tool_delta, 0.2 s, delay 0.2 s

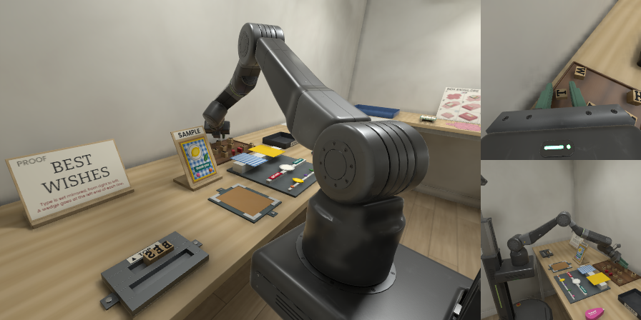R -90 326 1142, 2 62 79, 100 0 -3, 32. Base. Camera 380, 2 37 93, 100 -4 0

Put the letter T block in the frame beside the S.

R489500508502500499500 B500500500
